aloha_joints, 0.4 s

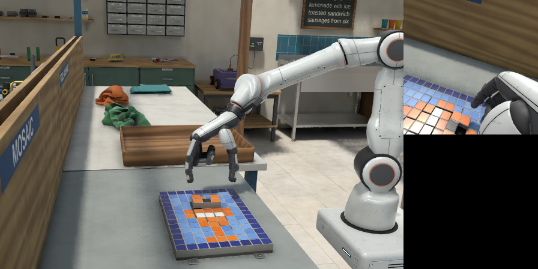R joints 18 -5 120 31 47 -50, 571 -14 103, 1 35 -94, 100 -2 0, 68, tips 21 5 177, 22 128 178, 9 62 105, -14 57 93, -30 56 85. Torso joints 393. Base. Camera 818 1122 549, -18 -95 -27, -98 18 4
[0.315, -0.092, 2.102, 0.547, 0.816, -0.873, 0.50, 0.021, 0.005, 0.177, 0.022, 0.128, 0.178, 0.009, 0.062, 0.105, -0.014, 0.057, 0.093, -0.030, 0.056, 0.085, 0.393, 0.000, 0.000, 0.000]

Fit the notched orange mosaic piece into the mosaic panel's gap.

[0.305, -0.094, 2.125, 0.580, 0.759, -0.878, 0.40, 0.021, 0.012, 0.177, 0.022, 0.120, 0.178, 0.009, 0.062, 0.103, -0.014, 0.057, 0.093, -0.030, 0.056, 0.083, 0.393, 0.000, 0.000, 0.000]
